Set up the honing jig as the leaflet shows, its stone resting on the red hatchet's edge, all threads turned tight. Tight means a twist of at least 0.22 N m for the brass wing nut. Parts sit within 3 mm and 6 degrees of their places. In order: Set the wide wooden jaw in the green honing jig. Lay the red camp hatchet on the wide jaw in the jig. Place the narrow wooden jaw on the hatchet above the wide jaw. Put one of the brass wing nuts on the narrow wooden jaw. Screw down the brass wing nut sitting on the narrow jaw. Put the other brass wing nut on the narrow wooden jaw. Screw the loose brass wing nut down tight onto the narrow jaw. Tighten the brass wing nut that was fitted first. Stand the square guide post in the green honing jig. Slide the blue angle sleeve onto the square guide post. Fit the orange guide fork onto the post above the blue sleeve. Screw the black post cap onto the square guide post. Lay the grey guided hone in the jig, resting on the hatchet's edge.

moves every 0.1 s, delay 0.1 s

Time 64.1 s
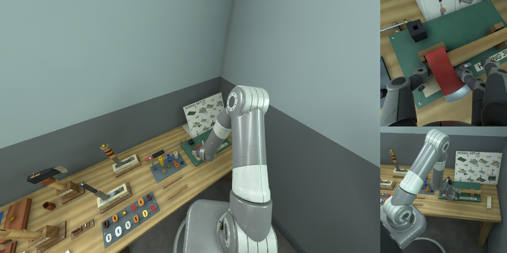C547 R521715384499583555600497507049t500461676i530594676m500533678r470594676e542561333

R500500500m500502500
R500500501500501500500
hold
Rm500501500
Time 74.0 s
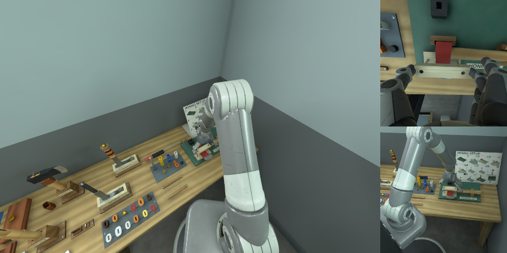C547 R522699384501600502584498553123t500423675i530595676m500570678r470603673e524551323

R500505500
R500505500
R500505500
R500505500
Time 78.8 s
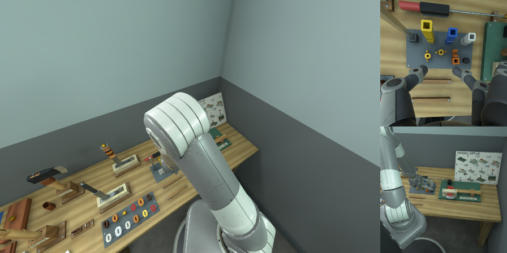C547 R463703346487593534585493553056t500451676i530623659m500530678r470620661e488546293

R479519491t500512500m500495500
R490516499501499501500t500512500m500495500
R496509502t500512500m500497500
Rt500512500
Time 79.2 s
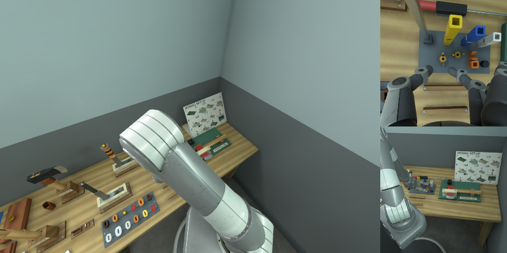C547 R453711341484591538585492553033t500464676i530623659m500520678r470620661e477553291

Rt500512500
Rt500502499m500495499r500504496
Rt500506498i500499501m500488496r500501499
Rt500501500i500502498m500499500r500504496
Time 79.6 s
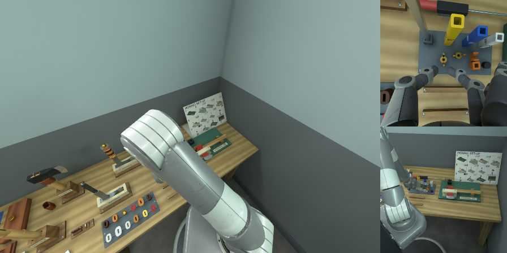C547 R453712342484591538584493553017t500476676i530623659m500517678r470620661e477553292

Rt500507499i500499500m500494498r500503497
Rt500501501i500502498m500507502r500506495
Rt500501500m500502500
Rt500500501i500503497m500506502r500505496
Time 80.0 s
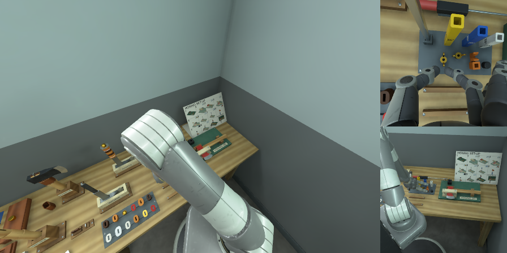C547 R453712342484591538584493553008t500480675i530620661m500511676r470619662e477553292

R500501500i500505496r500503497
R500506502
R500511504500499500500t500501500
R499514506
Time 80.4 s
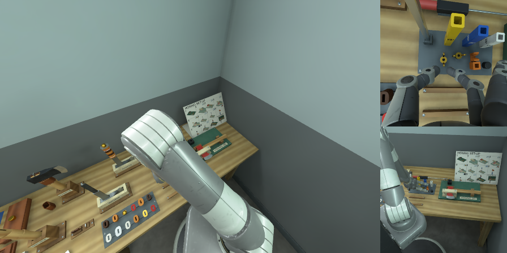C547 R453713342484591538584493553014t500480676i530621660m500517678r470624658e477554293

R498515507501499500500
R498513505
R498510503
R500505502
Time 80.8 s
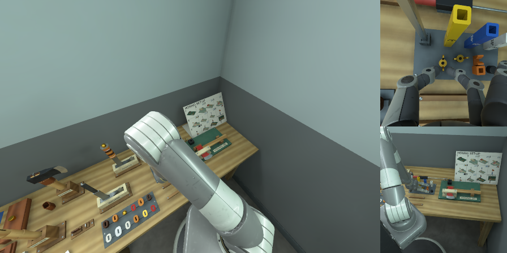C547 R452719344484591539584492554013t500480676i530623659m500517678r470624657e474560298

hold
hold
Rt500504500m500496500
Rm500495500
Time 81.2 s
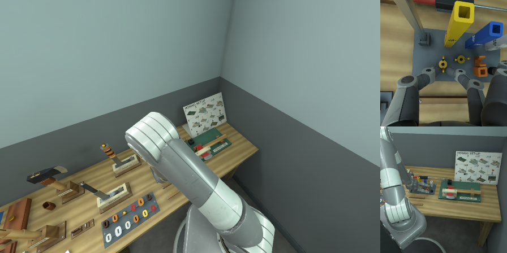C547 R452720345483591539584492554013t500480676i530623659m500517678r470624657e474561299

Rt500505500m500495500
Rt500505500m500494500
Rm500495500
Rt500505500m500495500
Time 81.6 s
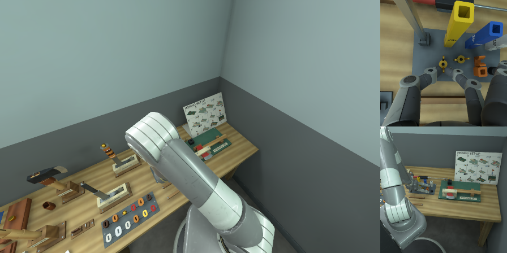C547 R452720345483591539584492554002t500485676i530623659m500511679r470624657e474561299

Rt500502499i500501499m500495498
Rt500507497i500498501m500488494r500494505
Rt500511494i500494505m500481489r500493506
Rt500513494i500492507m500480490r500493506
Rt500513494i500493505m500480490r500492506
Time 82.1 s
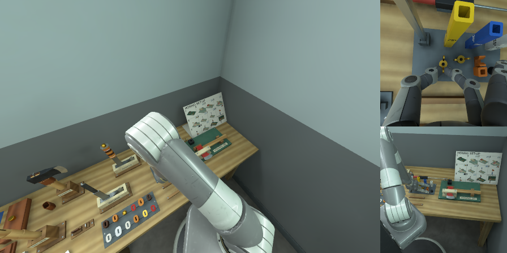C547 R452720345484591539584492554000t500486676i530620661m500509678r470622659e474561299

Ri500494504r500492506
Ri500495503r500492506
R500500500i500493504r500492505
Ri500493504r500492505e498500497
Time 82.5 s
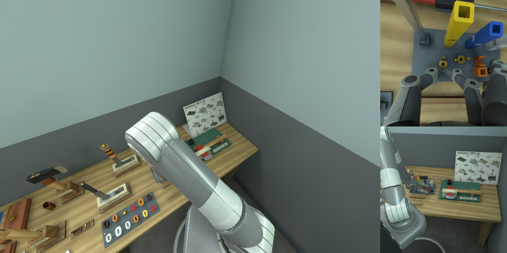C547 R452720345484591539584492554000t500487675i530610669m500509678r470612667e474561299

Ri500493504r500492505
Ri500493504r500492504
R500498500
R501489501
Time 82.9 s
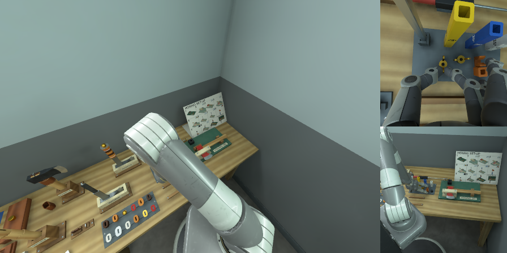C547 R452720345484591539584492554000t500487675i530602673m500509678r470602673e473561298

R504479502i500497501r500495502
R516472506
R528469512499501500500
R538471517i500497501
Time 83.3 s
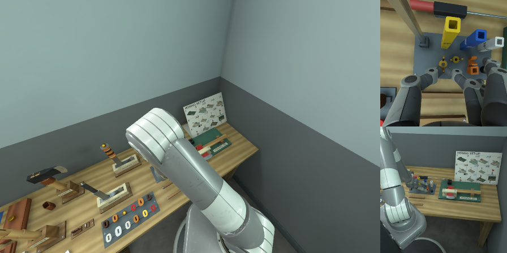C547 R455712346483591539584492554000t500487675i530597675m500509678r470596676e479554296

R543476519500502500500
R546485521
R548492522500502499500
R550494522
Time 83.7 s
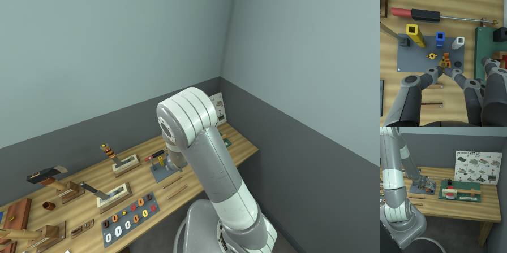C547 R473702355484591539585492552000t500487675i530595676m500509678r470595676e497545302

R549493521500502500500
R549490521500502500500
R548488522500502500500
R545486520500502500500
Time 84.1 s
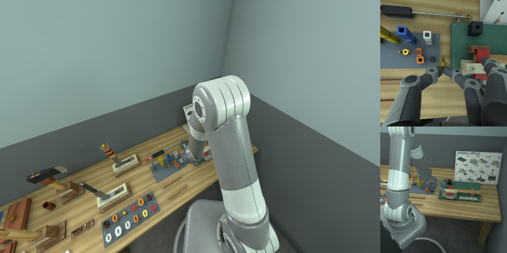C547 R495699364486591539586492550000t500487675i530595676m500509678r470595676e515542309

R540488518499502500500
R527498512
R514508506500501500500e507506510
R505508503e498505508
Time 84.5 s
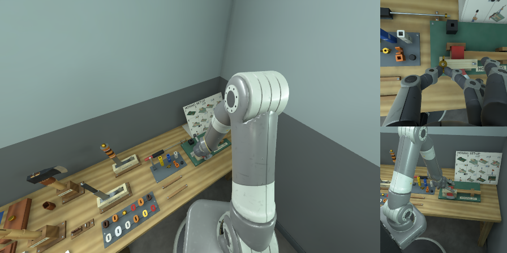C547 R512695371487591539587492548000t500487675i530595676m500509678r470595676e531540310

hold
hold
hold
hold
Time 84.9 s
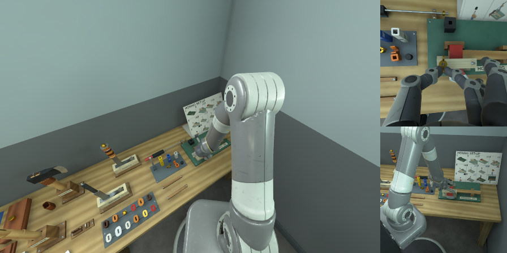C547 R514697372487591539588492547000t500487675i530595676m500509678r470595676e531541312

hold
hold
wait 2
R500501500
R500503499
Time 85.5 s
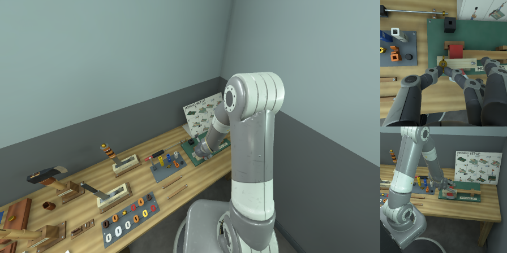C547 R514697372487591539588492547000t500487675i530595676m500509678r470595676e531541312

R500505499501499500500
R500505500
R500505500500499499500
R500505500
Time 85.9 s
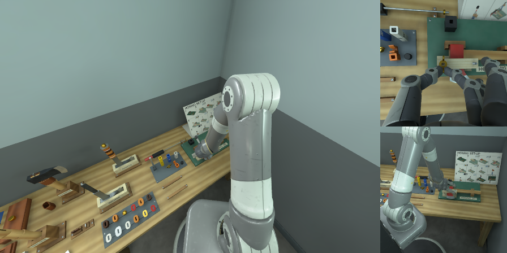C547 R514699372487591540587492548000t500487675i530595676m500509678r470595676e530542314

R500506499
R500506500
R500505500
hold
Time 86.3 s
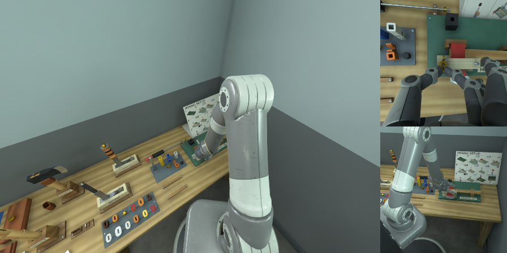C547 R513702372487591539587491549000t500487675i530595676m500509678r470595676e529544316

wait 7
Rt500506498m500490496
R500500500500501501500t500501500m500499500
Rt500498500m500501500
R500500500500500500500t500497500m500503500
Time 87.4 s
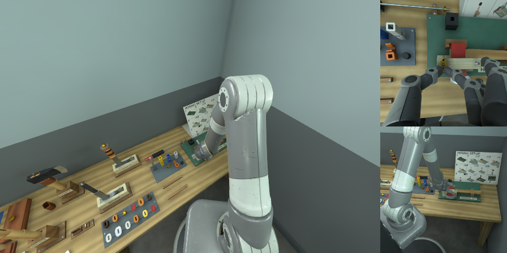C547 R514702372487591540587491548000t500487675i530595676m500510678r470595676e529544317

Rt500496499m500504499
R499500501t500492500i500509496m500510500r500508496
R497497505495500498500t500483500i500519490m500517500r500517491
R494494510489499496500t500478500i500523486m500522500r500517491
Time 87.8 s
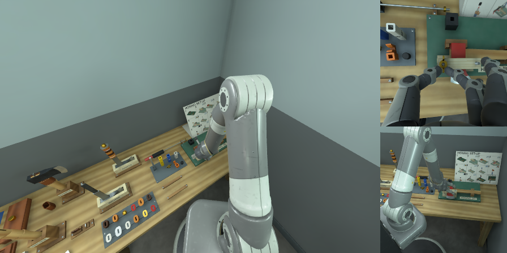C547 R513702372487591540587491548008t500483675i530596676m500514678r470596676e529544317

R492495512486499496500t500483500i500519487m500517500r500516490
R493498512486500496500i500511491r500514489
R495500512487500495500i500507494r500511491
R496501513487500495500i500504496r500508493
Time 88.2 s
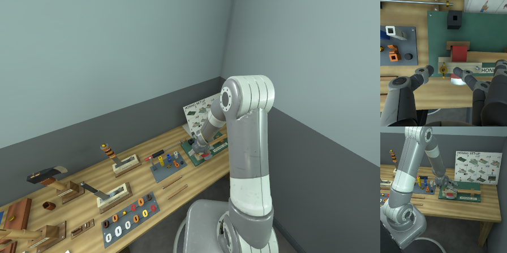C547 R511700376492597522587496550048t500463675i530620661m500535678r470616664e530545318

R502501513486500496500i500504497
R509501514487498496500
R513500519493491497500
R514500524498483499500
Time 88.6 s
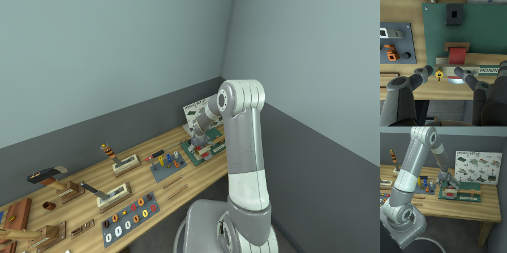C547 R512701382499600502586500551050t500462675i530625657m500536678r470624657e530552325

R519500517500479500500
R523500507500479500500
R518500493500479500500t500502500
R510501482500479500500t500503500
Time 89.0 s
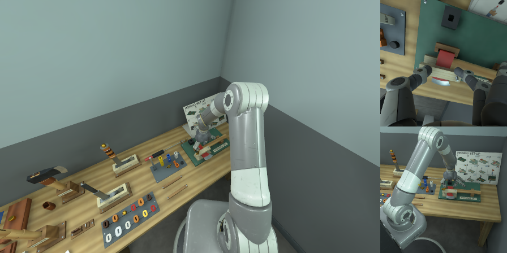C547 R519701389500600500567500574052t500460676i530625657m500536678r470624657e537555328

R496501476501479500500
R482500477500479500500t500500501
R471500487500478500500t500498501
R466501499500479500500t500497501
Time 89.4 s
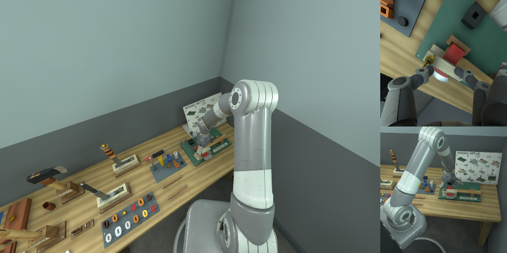C547 R518701381500600500540500591047t500465675i530625657m500536678r470624657e540552326

R469501513500479500500t500496501e495511510
R477500523500479500500
R491500527500479500500
R504500524500479500500
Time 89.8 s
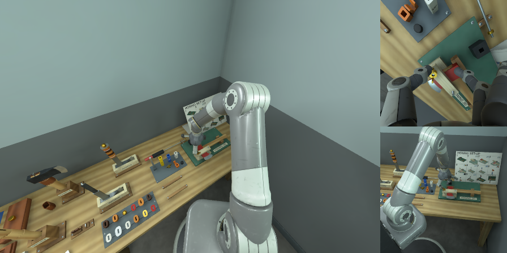C547 R506701385500600500508500600053t500460677i530625657m500536678r470624657e538556330

R515500514501479501500t500502499
R521500501501479501500t500503499
R518500486500479500500
R510501475500479500500
